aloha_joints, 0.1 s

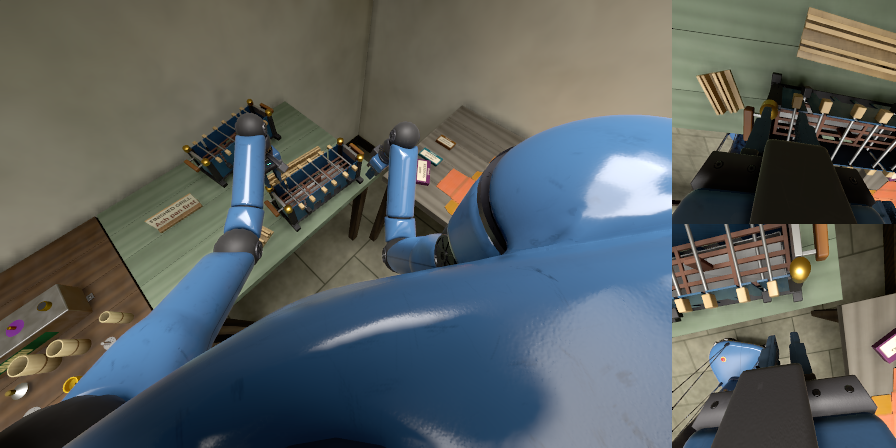R joints 26 12 112 15 -111 -37, 499 -364 159, 29 12 -95, 31 -95 -3, 19. L joints -25 43 65 0 -107 41, 616 -28 165, 0 0 -100, 28 -96 0, 35. Torso joints 705. Base. Camera 86 -27 810, 39 -18 -90, -42 -91 0
[-0.428, 0.747, 1.129, -0.005, -1.873, 0.712, 0.38, 0.459, 0.210, 1.961, 0.259, -1.945, -0.644, 0.20, 0.705, 0.000, 0.000, 0.000]

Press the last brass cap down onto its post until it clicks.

[-0.427, 0.743, 1.113, -0.004, -1.851, 0.712, 0.38, 0.458, 0.210, 1.961, 0.258, -1.945, -0.643, 0.20, 0.705, 0.000, 0.000, 0.000]
